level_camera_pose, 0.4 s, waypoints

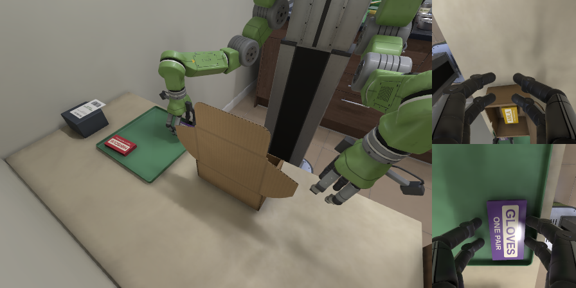R -137 519 605, 1 100 1, 53 -1 85, 65, tips 18 -41 146, 18 41 147, -18 41 147, -18 -40 146. L 245 392 247, -15 98 14, -70 0 -72, 25, tips 18 21 147, 18 -21 146, -18 -21 146, -18 21 146. Base. Camera 542, -1 71 70, 100 2 0
R466630401501600501553499585065t500500500i500500500m500500500r500500500 L561598312485598514430500428025t500500500i500500500m500500500r500500500 B500500500

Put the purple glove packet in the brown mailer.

R465631401500600500553500585065i500500499 L561598312486598514430500428026r500501500
